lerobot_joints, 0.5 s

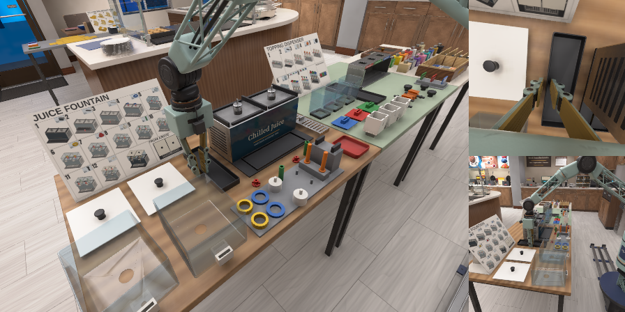R joints 14 54 77 0 50 12, 938 -224 29, -1 0 -100, -43 -90 0, 20. Torso joints 23. Base. Camera 518 269 558, 39 -69 -61, -89 -45 -6
{"j1.pos": 13.9, "j2.pos": 53.7, "j3.pos": 76.9, "j4.pos": -0.1, "j5.pos": 49.7, "j6.pos": 11.9, "grip.pos": 11, "t1.pos": 23.1, "forward.pos": 0.0, "left.pos": 0.0, "turn_left.pos": 0.0}

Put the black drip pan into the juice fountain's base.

{"j1.pos": 13.8, "j2.pos": 53.7, "j3.pos": 76.9, "j4.pos": -0.1, "j5.pos": 49.6, "j6.pos": 11.9, "grip.pos": 0, "t1.pos": 23.1, "forward.pos": 0.0, "left.pos": 0.0, "turn_left.pos": 0.0}
